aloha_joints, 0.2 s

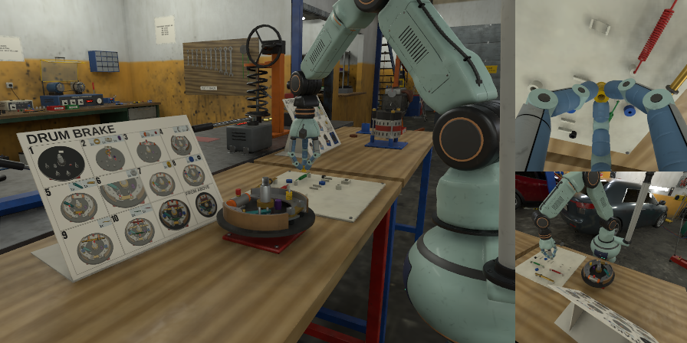R joints 29 26 100 4 47 -21, 433 -245 86, 0 -1 -100, 99 -17 0, 9, tips 0 -12 146, 11 6 146, -12 7 146. Torso joints 289. Base. Camera -9 787 355, 49 -83 -25, -86 -51 -1
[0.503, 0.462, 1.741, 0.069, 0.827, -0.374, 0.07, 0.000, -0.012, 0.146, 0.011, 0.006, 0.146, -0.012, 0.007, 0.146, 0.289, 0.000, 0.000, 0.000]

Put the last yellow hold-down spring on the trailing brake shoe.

[0.432, 0.364, 1.820, 0.059, 0.847, -0.297, 0.00, 0.000, 0.000, 0.140, -0.005, -0.001, 0.137, 0.005, -0.003, 0.135, 0.289, 0.000, 0.000, 0.000]
